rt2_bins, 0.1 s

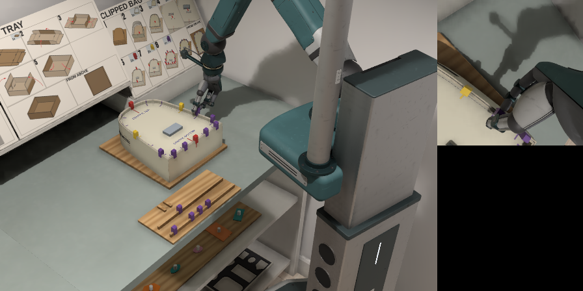R 515 117 903, -20 57 -80, 30 -74 -60, 11, tips 23 13 126, 20 38 113, 6 40 64. Base. Camera -830 993 1979, 65 -46 -60, -57 -82 1

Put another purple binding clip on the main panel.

0 128 128 128 128 128 128 202 127 126 128 128 128 128 128 128 128 128 128 128
